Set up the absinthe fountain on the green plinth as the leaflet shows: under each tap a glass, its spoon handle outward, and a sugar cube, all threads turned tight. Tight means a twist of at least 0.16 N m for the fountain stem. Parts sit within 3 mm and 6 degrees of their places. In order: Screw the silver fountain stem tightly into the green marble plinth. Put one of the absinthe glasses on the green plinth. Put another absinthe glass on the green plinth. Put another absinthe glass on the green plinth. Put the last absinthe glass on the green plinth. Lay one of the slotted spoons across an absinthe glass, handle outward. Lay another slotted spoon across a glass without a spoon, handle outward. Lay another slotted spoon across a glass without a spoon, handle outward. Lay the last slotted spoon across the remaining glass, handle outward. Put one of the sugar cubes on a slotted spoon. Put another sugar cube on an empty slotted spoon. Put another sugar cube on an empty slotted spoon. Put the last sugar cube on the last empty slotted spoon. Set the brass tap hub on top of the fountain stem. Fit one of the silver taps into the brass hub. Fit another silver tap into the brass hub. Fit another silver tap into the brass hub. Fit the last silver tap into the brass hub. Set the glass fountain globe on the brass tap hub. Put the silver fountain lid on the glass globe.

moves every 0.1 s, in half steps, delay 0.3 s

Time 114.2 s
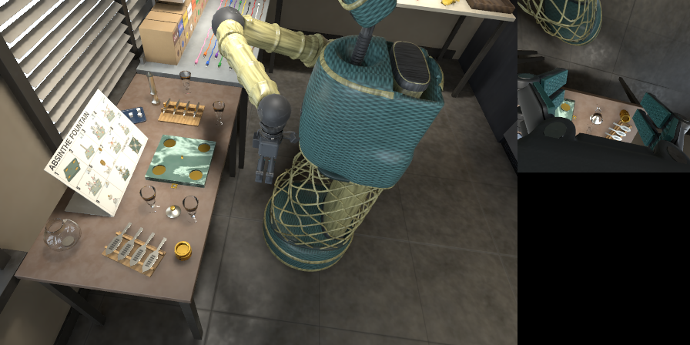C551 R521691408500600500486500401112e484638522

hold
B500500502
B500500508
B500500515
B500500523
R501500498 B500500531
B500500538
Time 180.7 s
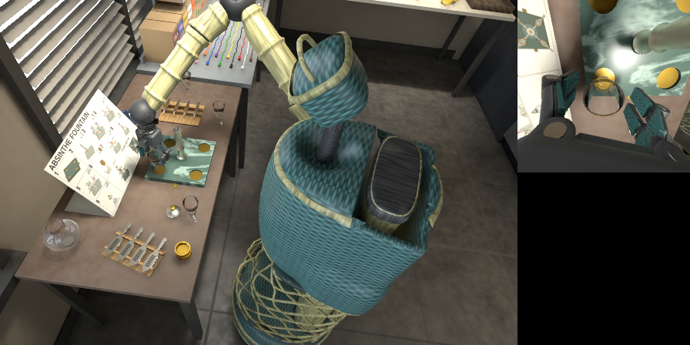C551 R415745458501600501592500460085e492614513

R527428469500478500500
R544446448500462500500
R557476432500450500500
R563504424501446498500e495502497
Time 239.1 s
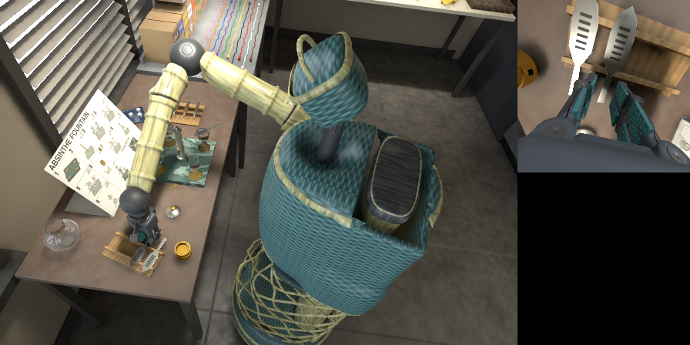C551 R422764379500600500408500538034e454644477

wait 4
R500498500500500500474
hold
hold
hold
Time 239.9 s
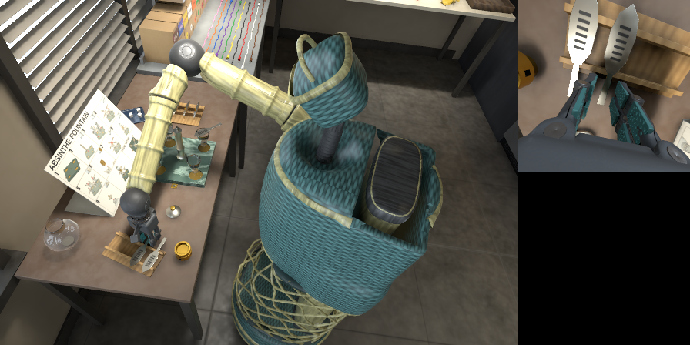C551 R422765379500600500408500538034e454644477

hold
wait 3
R503476504500504500500
R508452511500512500500
R525440535500534500500
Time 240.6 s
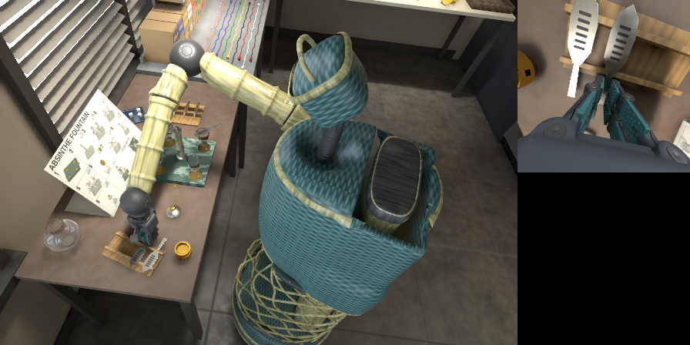C551 R422764379500600500408500538012e454644477

R544444560500558500500
R553454576500574500500
R559462583501580498500
R559466583499582497500
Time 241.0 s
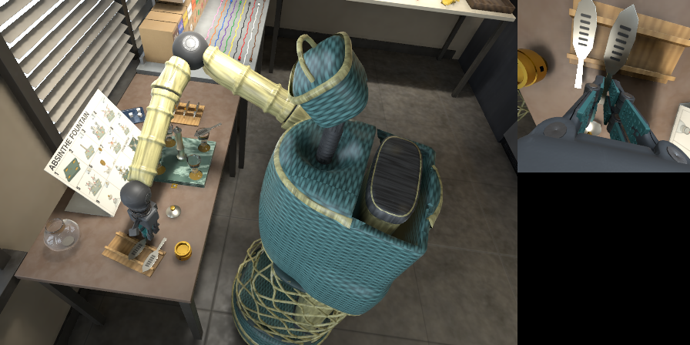C551 R427753386499600500420499560012e461634484

R559466583499584497500
R559466583501584498500
R559466583501584498500
R560466584501582498500
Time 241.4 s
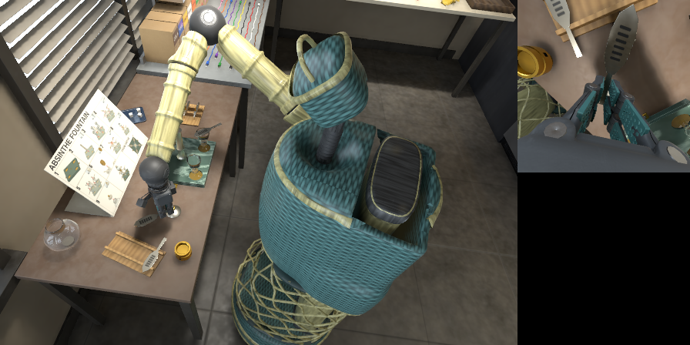C551 R439746402499600500462500592012e476620497

R559466586501582498500e588446551
R558466585500582500500e594450550
R556470580501580498500e595454543
R550480570501570498500e582462533
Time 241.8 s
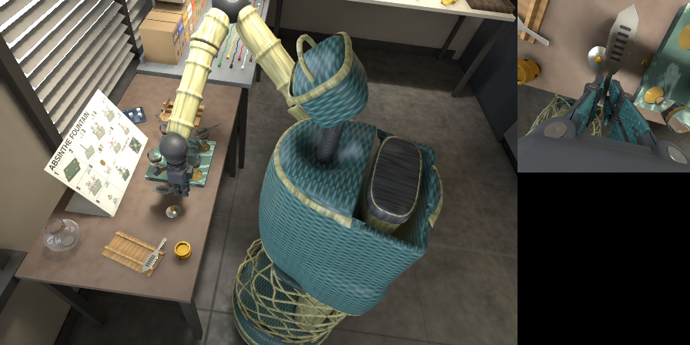C551 R452739420500600500522500597012e494607509

R541490557503556499500e562472523
R523508534503534499500e527488509
R509520513501514498500e498500499
R501516503501504498500
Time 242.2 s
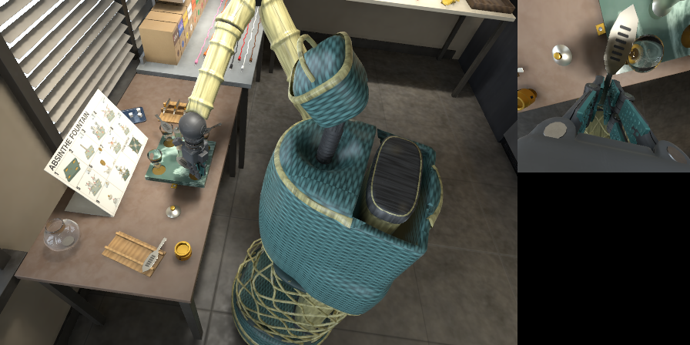C551 R463734436499600499570501571012e512599517

hold
hold
hold
hold
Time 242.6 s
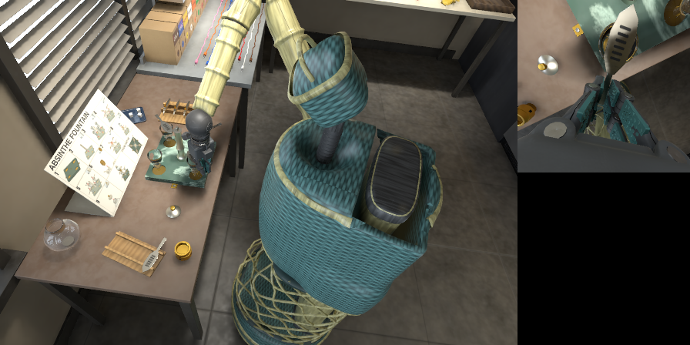C551 R465736439500600500578500563012e512599516

hold
hold
R500500500
R498502499
